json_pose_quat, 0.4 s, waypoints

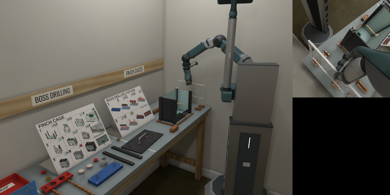R 381 456 233, 53 -23 -82, -82 12 -56, 0, tips 15 32 124, 22 48 119, 4 46 116. Base. Camera -1756 292 798, 92 25 -31, 26 -97 -2
{"arm": {"position": [0.381, 0.456, 0.233], "rotation": [0.137, -0.607, 0.735, -0.270], "gripper": 0.000, "thumb": [0.015, 0.032, 0.124], "index": [0.022, 0.048, 0.119], "middle": [0.004, 0.046, 0.116]}, "base": [0.000, 0.000, 0.000]}

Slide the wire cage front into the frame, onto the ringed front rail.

{"arm": {"position": [0.345, 0.458, 0.332], "rotation": [0.140, -0.672, 0.681, -0.256], "thumb": [0.014, 0.053, 0.116], "index": [0.021, 0.043, 0.116], "middle": [0.005, 0.041, 0.114]}, "base": [0.000, 0.000, 0.001]}
